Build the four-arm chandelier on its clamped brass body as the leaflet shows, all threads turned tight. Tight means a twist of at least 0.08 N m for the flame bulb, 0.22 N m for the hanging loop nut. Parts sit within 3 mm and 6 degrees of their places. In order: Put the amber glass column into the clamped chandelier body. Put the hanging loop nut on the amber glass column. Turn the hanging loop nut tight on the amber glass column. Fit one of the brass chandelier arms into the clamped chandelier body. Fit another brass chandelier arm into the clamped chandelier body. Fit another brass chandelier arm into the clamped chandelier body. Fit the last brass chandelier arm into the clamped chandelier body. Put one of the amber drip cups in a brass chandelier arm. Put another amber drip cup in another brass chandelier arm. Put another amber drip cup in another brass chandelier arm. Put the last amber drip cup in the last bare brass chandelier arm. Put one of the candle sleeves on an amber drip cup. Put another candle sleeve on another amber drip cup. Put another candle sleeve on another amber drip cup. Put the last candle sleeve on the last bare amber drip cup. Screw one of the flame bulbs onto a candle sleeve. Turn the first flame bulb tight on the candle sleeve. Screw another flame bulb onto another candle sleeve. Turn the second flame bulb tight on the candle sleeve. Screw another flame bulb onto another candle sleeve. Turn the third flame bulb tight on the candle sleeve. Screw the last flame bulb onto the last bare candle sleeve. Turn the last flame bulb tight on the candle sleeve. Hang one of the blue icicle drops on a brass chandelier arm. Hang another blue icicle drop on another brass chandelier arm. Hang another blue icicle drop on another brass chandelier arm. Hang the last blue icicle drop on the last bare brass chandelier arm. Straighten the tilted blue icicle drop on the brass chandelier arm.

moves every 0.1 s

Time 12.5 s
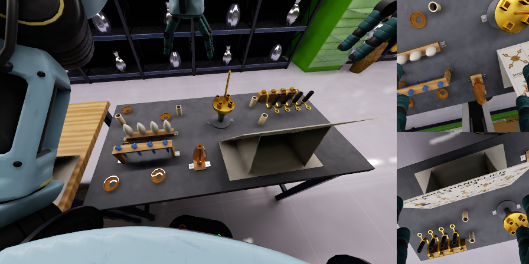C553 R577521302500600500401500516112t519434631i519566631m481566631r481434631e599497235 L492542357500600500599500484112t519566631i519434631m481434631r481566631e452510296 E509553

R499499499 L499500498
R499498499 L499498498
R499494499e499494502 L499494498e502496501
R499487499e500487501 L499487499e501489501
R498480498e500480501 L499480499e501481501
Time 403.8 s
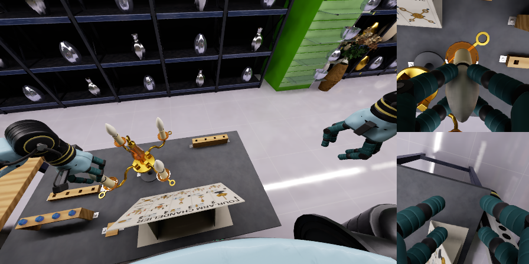C550 R605584302500600500543500410033t518475631i519524631m481524631r481476631e623543228 L408614293501600502402502478007t519511630i519488631m481487631r481513631e371555224 E490550

L499499499501535501500t500492497i500517492m500518492r500481492
L499499499501552501500t500491496i500519491m500520490r500480490
L499499498501564501500
L499500498501569501500
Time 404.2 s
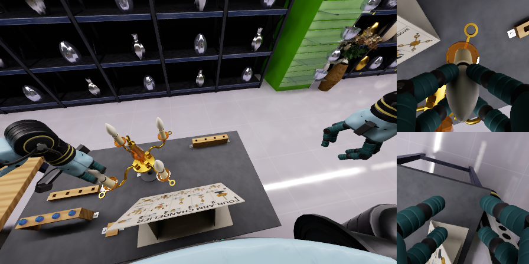C550 R605584301500600500543500410033t518475631i519524631m481524631r481476631e623543228 L408614293502600502409501541006t519511630i519488631m481488631r481512631e371555224 E490550

L498499499501571501500m500519491
L498499499501571502500r500481491
L499499499501571502500
L499499499501570501500
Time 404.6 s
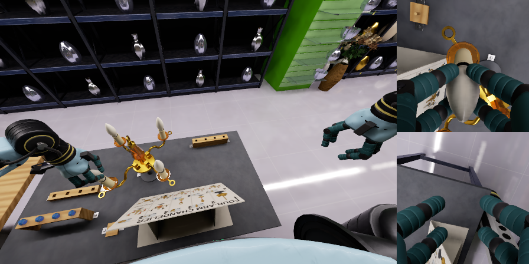C550 R605584301500600500543500410033t518475631i519524631m481524631r481476631e623543228 L408614293502600502474499597006t519511630i519489631m481489630r481512631e371556224 E490550

L499499499501571501500
L499499499501571501500
L500499499502571501500
L500499499502570501500
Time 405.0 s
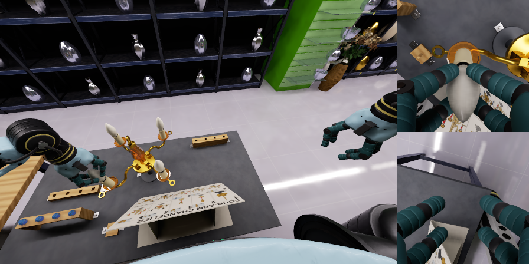C550 R605584302500600500543500410033t518475631i519524631m481524631r481476631e623543228 L408614293502600501558498582006t519511630i519489631m481489630r481512631e371556225 E490550

L500499499501570501500e499497502
L500500499501571501500
L500499499501571501500
L501500499501571501500m501517492
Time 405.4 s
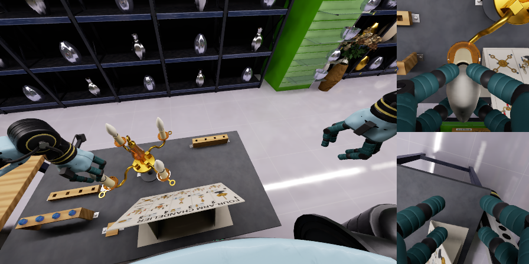C550 R605584302500600500543500410033t518475631i519524631m481524631r481476631e623543228 L408614293501600501600499508006t519511630i519489631m481489630r481512631e371555225 E490550

L501500498501571501500
L501500498501571501500
L500500498501570501500
L500499499501570501500
